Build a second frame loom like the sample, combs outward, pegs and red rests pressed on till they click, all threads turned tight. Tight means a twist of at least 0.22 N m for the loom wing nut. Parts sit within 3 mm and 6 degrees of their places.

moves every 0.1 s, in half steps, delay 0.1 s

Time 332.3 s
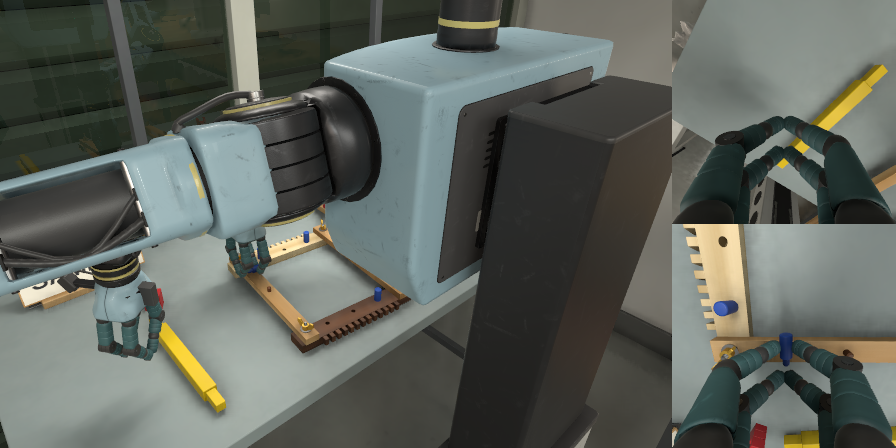C530 R457647460500600500558500419009t518490631i519515631m481507630r481494630e533580465 L427633388500600501518499598000t519506631i519493631m481493630r481506630e428548317

Rt500497500i500503500m500503500r500497500
Rt500495500i500505500m500505500r500495500
Rt500490500i500509500m500512501r500488501
Rt500492500i500505500m500511501r500489501
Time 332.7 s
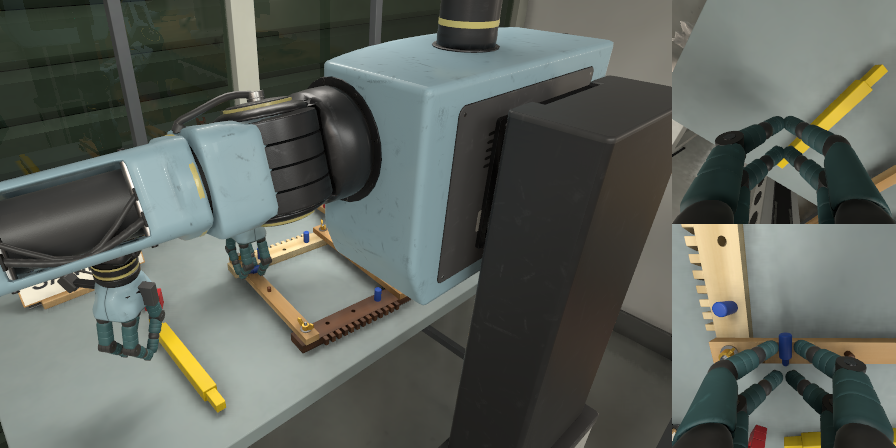C530 R457648460500600500558500419017t518485631i519519631m481510630r481490630e533580465 L427633388500600501518499598000t519506631i519493631m481493630r481506630e428548317

Ri500501500r500491501
Rm500504500
Rm500502500
Ri500499500
Rm500501500
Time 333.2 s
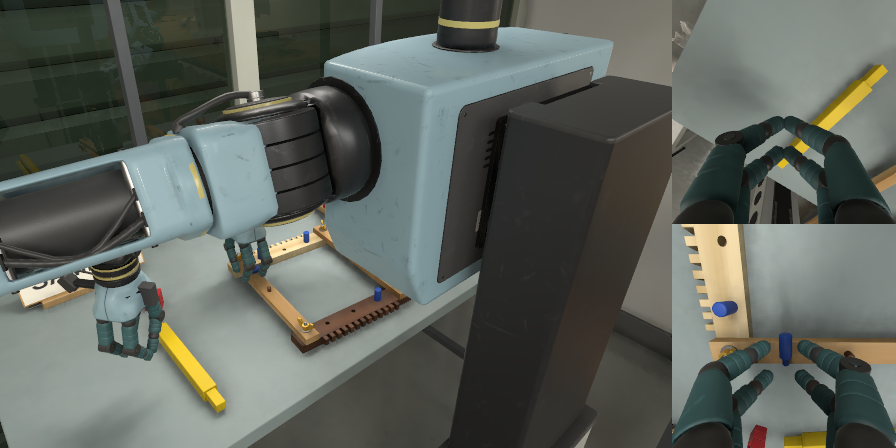C530 R457648460500600500558500419026t519479631i519521631m481521631r481480631e533580465 L427633388500600501518499598000t519506631i519493631m481493630r481506630e428548317

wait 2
R504490498t500501500i500499500
R504476498
R504454501
R506436503496500504500e512494519
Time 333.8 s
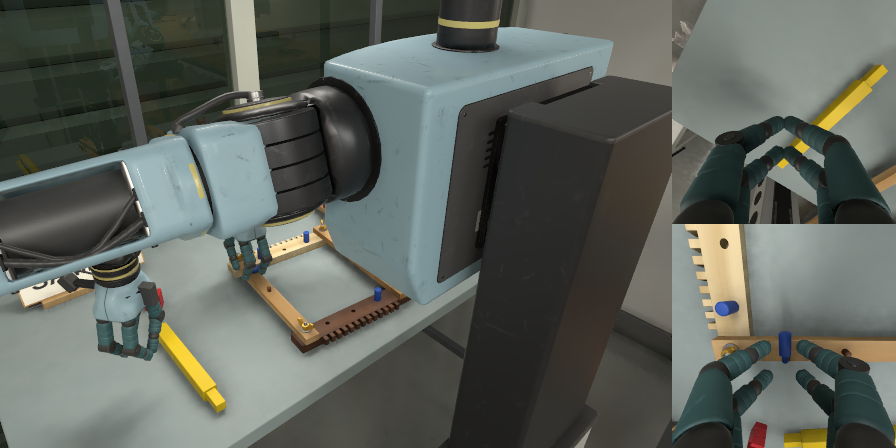C530 R457646460500600500558500419025t519479631i519521631m481521631r481480631e533580465 L427633388500600501518499598000t519506631i519493631m481493630r481506630e428548317

R512428505487500518500
R519432509475500534500
R525454512467500545500
R525476512463500553500
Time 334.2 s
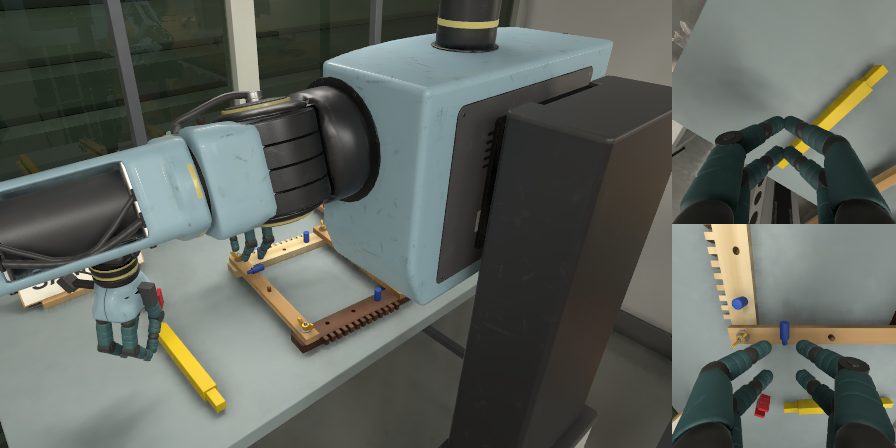C530 R458634461488599491558500419025t519480631i519520631m481521631r481480631e540580471 L427633388500600501518499598000t519506631i519493631m481493630r481506630e428548317

R520494510461500554500
R517500508460500556500
R513502507460502556500
R513502507460502556500
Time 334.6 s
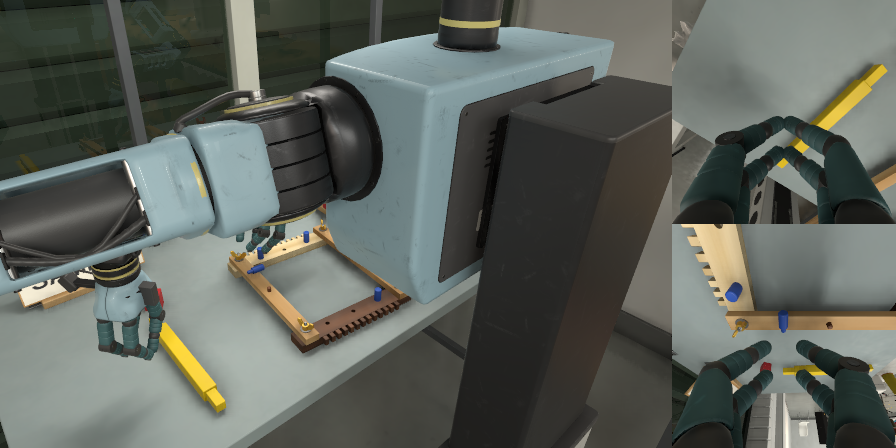C530 R461633462459586470558499419025t519480631i519520631m481521631r481479631e558588476 L427633388500600501518499598000t519506631i519493631m481493630r481506630e428548317

R513504507461502557500
R515504508463502555500
R512508508467502551500
R510512507471502544500
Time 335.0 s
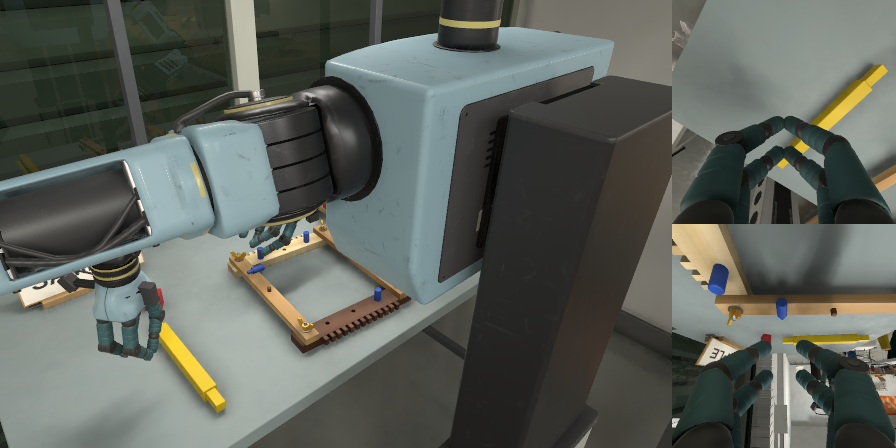C530 R462632462435560453558499419025t519480631i519520631m481521631r481479631e571594472 L427633388500600501518499598000t519506631i519493631m481493630r481506630e428548317

R507518504480502531500
R506522500
R504518498
hold
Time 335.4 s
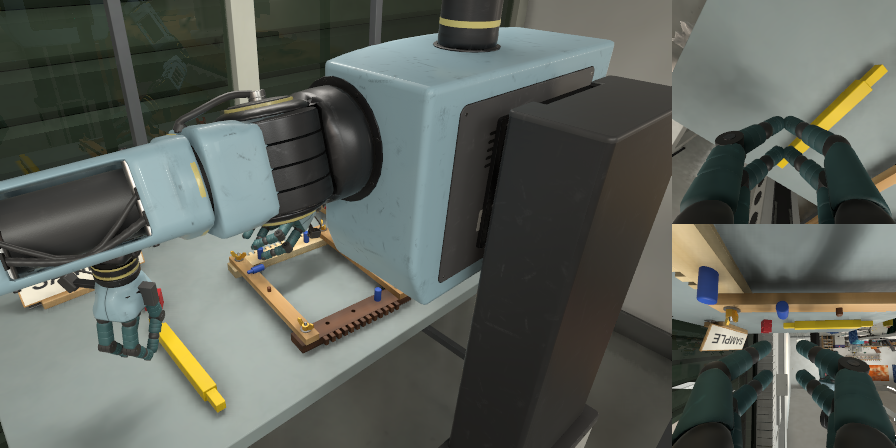C530 R462635463426543448558500418025t519480631i519520631m481521631r481479631e575599467 L427633388500600501518499598000t519506631i519493631m481493630r481506630e428548317

R501502499
hold
hold
R503508500500498500500
R503520500
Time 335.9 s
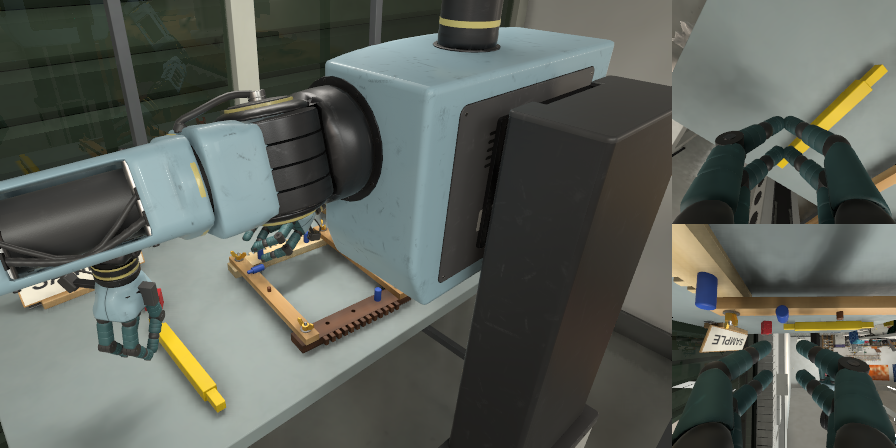C530 R462636463426543448557500418025t519480631i519520631m481521631r481479631e574599466 L427633388500600501518499598000t519506631i519493631m481493630r481506630e428548317

R503532500
R503538500500498500500
R503538500
R503532500
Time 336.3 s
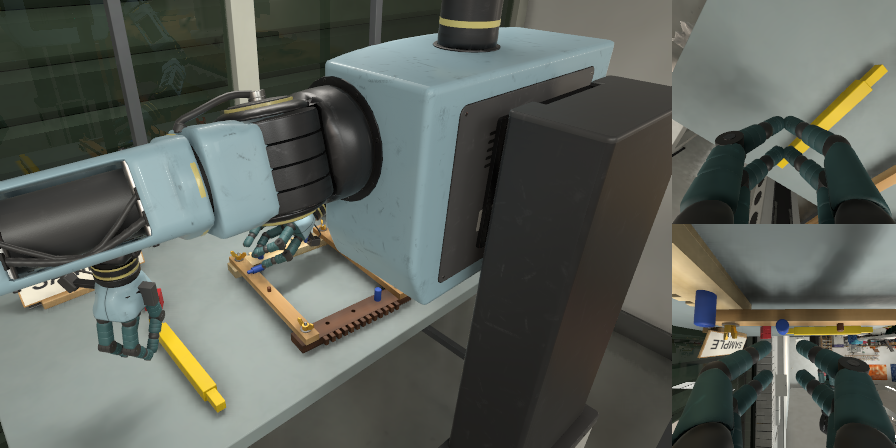C530 R462640463427543447558500419025t519480631i519520631m481521631r481479631e573600465 L427633388500600501518499598000t519506631i519493631m481493630r481506630e428548317

R503520500
hold
hold
Rt500504500i500495500m500495500r500505500
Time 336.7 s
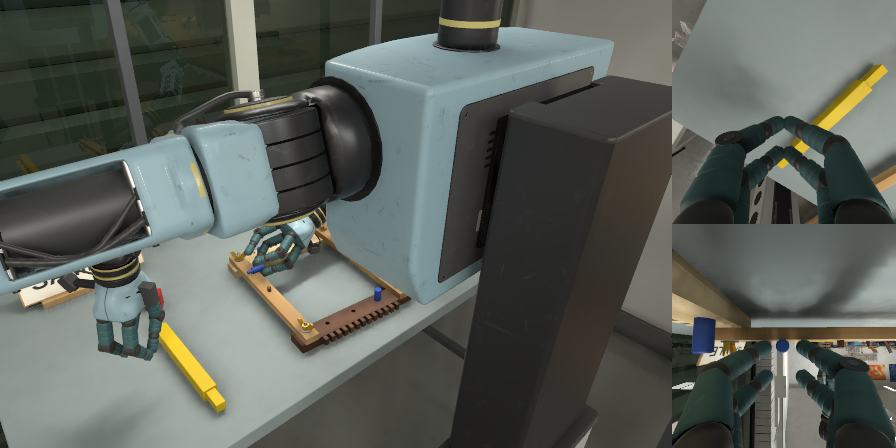C530 R462645463427543447559500419025t518480631i519520631m481521631r481479631e571601464 L427633388500600501518499598000t519506631i519493631m481493630r481506630e428548317

hold
R503500500t500504500i500495500m500495500r500505500
Rt500504500i500495500m500495500r500505500
Rt500504500i500495500m500495500r500505500
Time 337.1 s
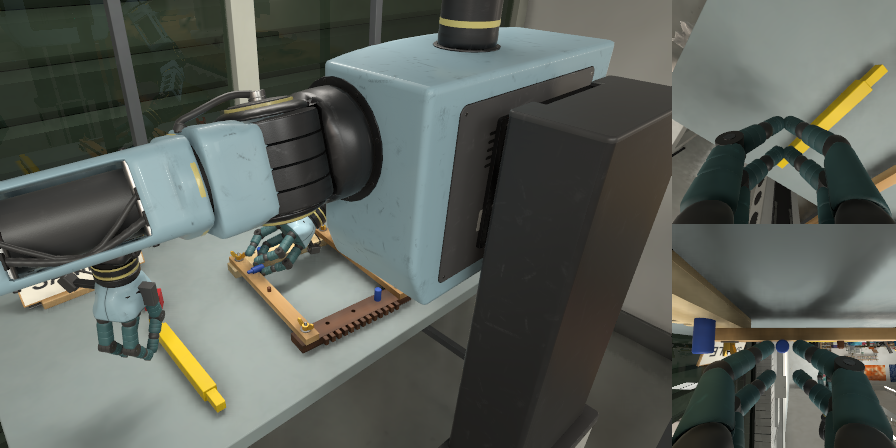C530 R462645463427543447559500419017t518483631i519516631m481517631r481484631e571601464 L427633388500600501518499598000t519506631i519493631m481493630r481506630e428548317

Rt500504500i500495500m500495500r500505500
Rt500500501i500499500m500495500r500505500
Rt500499500m500495500r500505500
Rm500495500r500505500
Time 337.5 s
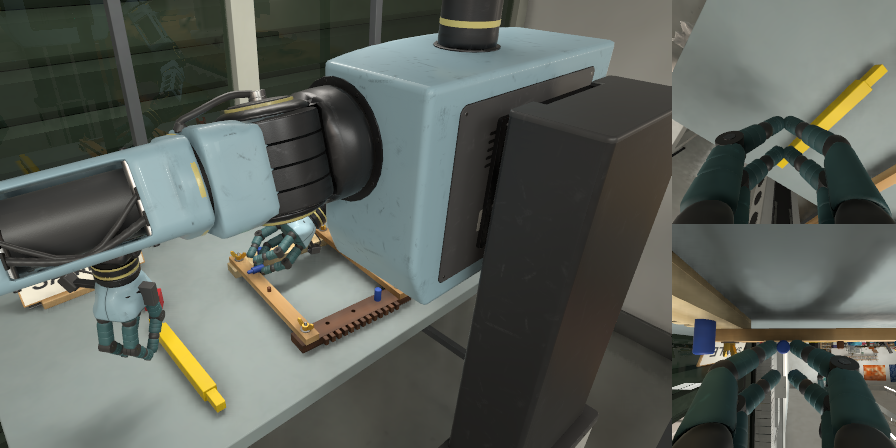C530 R463645463427543447559500419011t518486631i519513632m481511631r481489631e571601464 L427633388500600501518499598000t519506631i519493631m481493630r481506630e428548317

Rm500495500r500505500
Rt500501499i500497499m500499499r500502499
Rt500505498i500492497m500495497r500506497
Rt500506498i500490496m500493496r500508496
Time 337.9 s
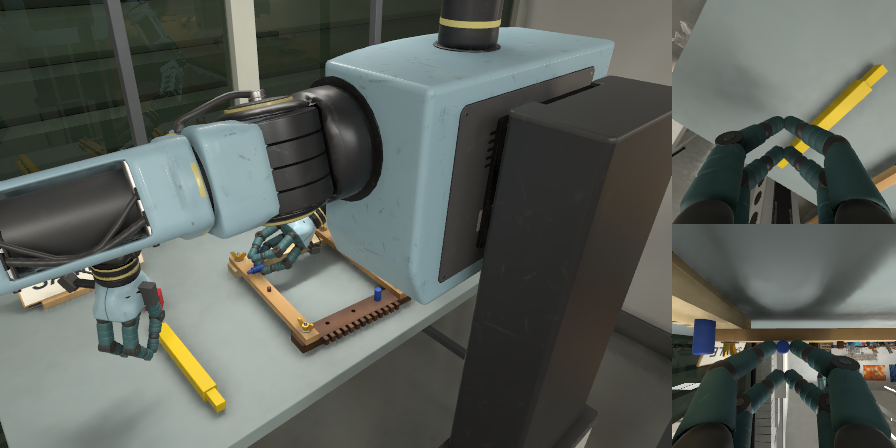C530 R463645463427543447559500419012t518485631i519513631m481507631r481493632e571601464 L427633388500600501518499598000t519506631i519493631m481493630r481506630e428548317

hold
Ri500492497
Rr500506497
hold
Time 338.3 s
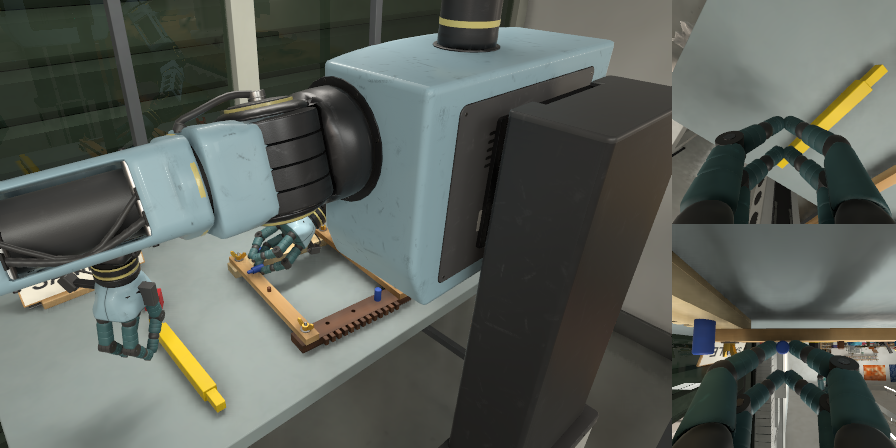C530 R462645463427543447559500419009t518486630i519512631m481507630r481494631e571601464 L427633388500600501518499598000t519506631i519493631m481493630r481506630e428548317

hold
R503498500
R503488500
R503474500
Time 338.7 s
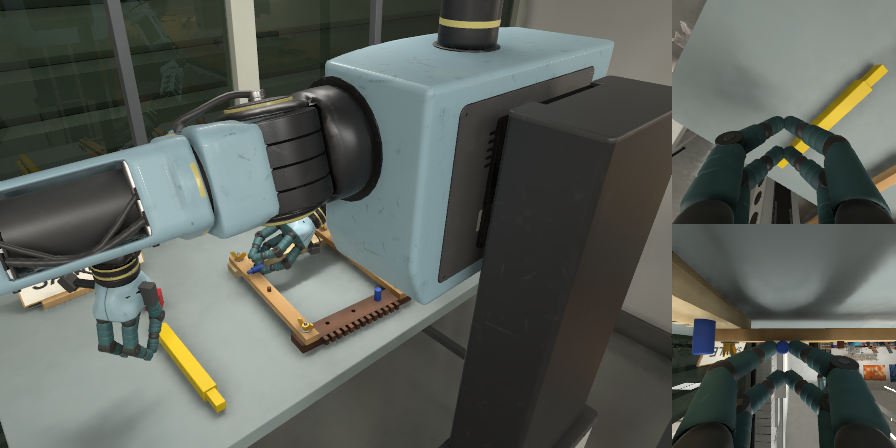C530 R462645463427543447559500419009t518486630i519512631m481507630r481494630e571601464 L427633388500600501518499598000t519506631i519493631m481493630r481506630e428548317

R503446500
R503424500
R503412503504496496500e513482528
R505418507509490490500
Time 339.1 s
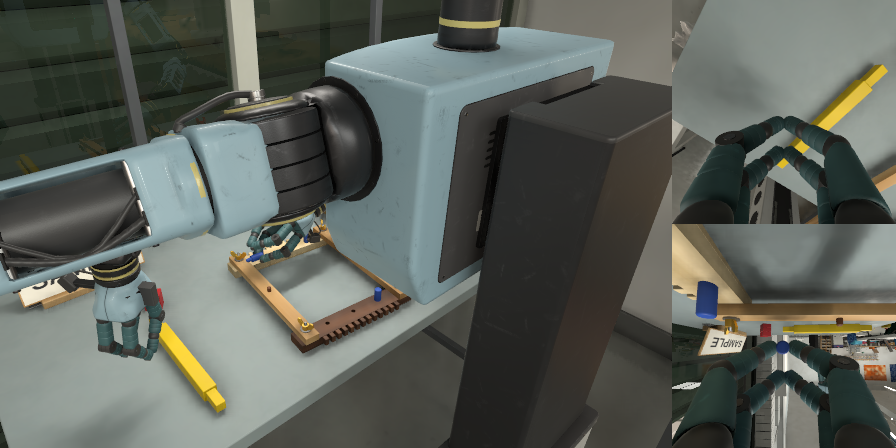C530 R463636463427543447559500419009t518486630i519512631m481507630r481494630e574599466 L427633388500600501518499598000t519506631i519493631m481493630r481506630e428548317

R506442514520478478500
R511468521531470466500
R512486525538464459500
R513494528542462457500
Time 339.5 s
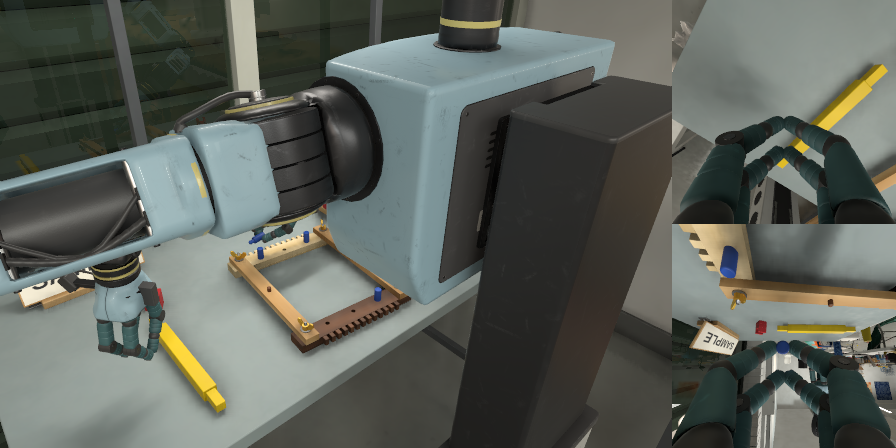C530 R464627465441559445568501427009t518486630i519512631m481507630r481494630e571594473 L427633388500600501518499598000t519506631i519493631m481493630r481506630e428548317

R513494528546460458500
R514494526551460462500
R514494523552460467500
R514496523552460467500
